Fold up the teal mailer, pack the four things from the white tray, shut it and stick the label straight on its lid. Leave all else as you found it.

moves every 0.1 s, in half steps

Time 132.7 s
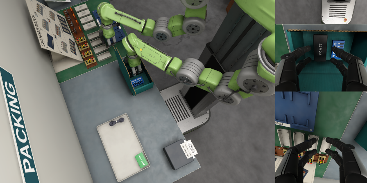C569 R452746427488599495563504422024t518480646i518520647m482520647r482480647e534697411 L494746383501600500541500409056t518536647i518464647m482464646r482536646e558681341

L521432464500498500500t500501500i500499500
L535456438500494500500
L549482413499490498500
L555496400499488498500
L555498398499486498500e567516446
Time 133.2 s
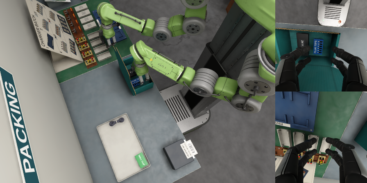C569 R452746427488599495563504422024t518480646i518520647m482520647r482480647e533697412 L504738362500600501547501412057t518537647i518464647m482463646r482536646e571681329

L555498398499484498500e567514451
L556500397499480498500e567510455
Re500496500 L551502391499468498500e565516461
Re503506501 L542504384499454498500e558512469
L520504376499440498500e534502479
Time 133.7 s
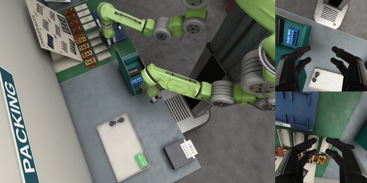C569 R452746427488599494563504422024t518480646i518520647m482520647r482480647e533697412 L516738333500600502572501430057t518537647i518464647m482463646r482536646e590685317

L496506370499430498500e507502487
Re500500500 L481508367497430499500e485508490
L477510367497434499500
L475512368497440499500
L478512369497446499500
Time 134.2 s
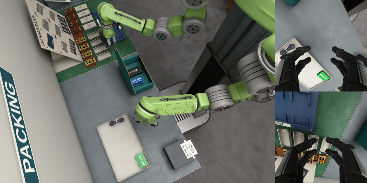C569 R452746427488599495563504422024t518480646i518520647m482520647r482480647e533697412 L509740299501600502598500483057t518537647i518464647m482463646r482536646e586686313

L482512369497446499500
L484514368498446501500
L484514368498448501500
L483512371496448502500
L487512382496452502500
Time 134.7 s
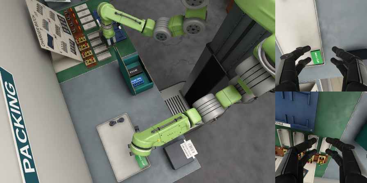C569 R452746427487599495563504422024t518480646i518520647m482520647r482480647e533697412 L504744264500600502595499530057t518537647i518464647m482463646r482536646e573684302

L489510399498458501500
L493506427498470501500
L495502457496482502500
L500502479
L502500495498498501500
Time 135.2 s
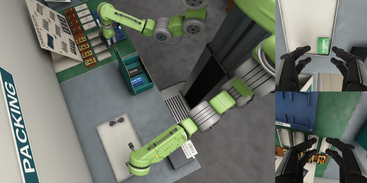C569 R452746427488599495563504422024t518480646i518520647m482520647r482480647e534697412 L502745250500600501588500548057t518537647i518464647m482463646r482536646e566682294

hold
hold
L501530497
L501558497
L501564497
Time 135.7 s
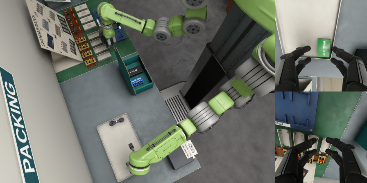C569 R452746427488599495563504422024t518480646i518520647m482520647r482480647e534697412 L502753250500600501588500548057t518537647i518464647m482463646r482536646e566685293

L502554499
L503534501
L503514501
L499502498
L494500497
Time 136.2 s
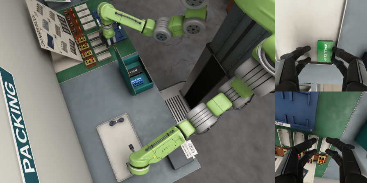C569 R452746427487599495563504422024t518480646i518520647m482520647r482480647e534697412 L501760250500600501588500548057t518537647i518464647m482463646r482537646e565687293

L489500492
L485500490
L485500490
L486500491r500498500
Lt501499500
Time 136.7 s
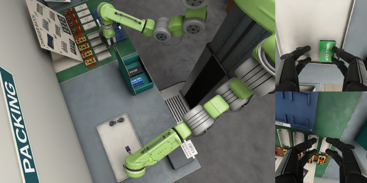C569 R452746427488599495563504422024t518480646i518520647m482520647r482480647e533697412 L498760248500600501588499548058t518537647i518464647m482463646r482540646e561686290

Lr500496501
Lr500495501
Lt500499500
L503502501t500497500i500502500m500502500r500499500
L514502509t499496499i500506499m500506499r500493499
L524502515501502502500t500492498i500512498m500512498r500488498
L522512511t500488498i500517497m500517497r500484497
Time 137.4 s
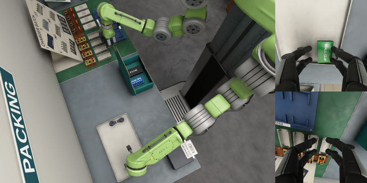C569 R452746427488599495563504422024t518480646i518520647m482520647r482480647e533697412 L500760249500600501588500547047t518532646i518469646m482469645r482532646e563686292

L512520505r500487498
L505516502500500500500t500491499i500512498m500511498r500488499
L503514501t500492499
Lt500493499i500510498m500509498r500488498
Lm500509498
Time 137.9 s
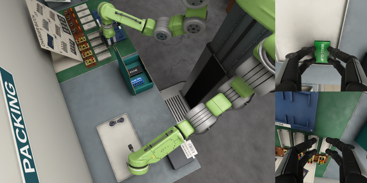C569 R452746427487599495563504422024t518480646i518520647m482520647r482480647e533697412 L501760250500600501588500547029t519523645i518479645m482479644r482526645e564687292

hold
hold
hold
L505512502
L505494502
Re500498500 L504470500e506500503
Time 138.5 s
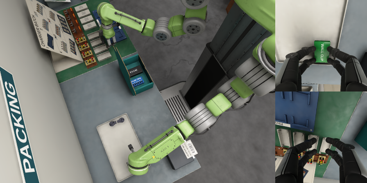C569 R452746427488599495563504422024t518480646i518520647m482520647r482480647e533697412 L501759250500600501588499547028t519523645i518478645m482478645r482525645e564687292

L502444499
L503436501
L504450503
L504470503
hold
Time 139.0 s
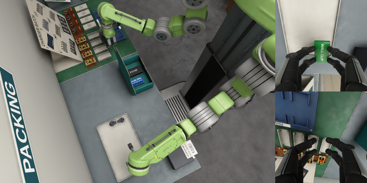C569 R452745427487599495563504422024t518480646i518520647m482520647r482480647e534697412 L501747250500600501588500547028t519523645i518478645m482478645r482525645e565684293

L502498499
hold
L502498499
L505496509500504500500
L512490552500528500500
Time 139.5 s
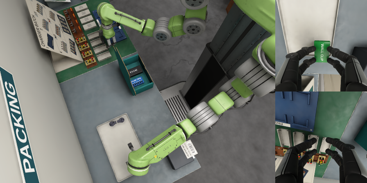C569 R452746427488599495563504422024t518480646i518520647m482520647r482480647e534697412 L501747251500600501590500544028t519523645i518478645m482478645r482525645e565684293

L519486599500552500500
L523482624500564500500
L524480626500566500500
L524482626502566499500
L525484623502566499500
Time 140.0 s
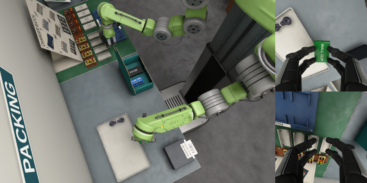C569 R452746427488599495563504422024t518480646i518520647m482520647r482480647e534697412 L507742284500600500599500487028t519523645i518478645m482478645r482525645e579686308

L523484624502568499500
L523484624504566498500
L522486622504564498500
L522486622502560499500
L521490620502556499500
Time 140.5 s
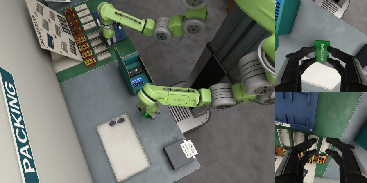C569 R452746427488599495563504422024t518480646i518520647m482520647r482480647e533697412 L513738317500600499575499434028t519523645i518478645m482478645r482525645e589685315

L516492619502552499500
L509494615502546499500
L499494612502540499500
L481498608502530499500
L463498604503522501500
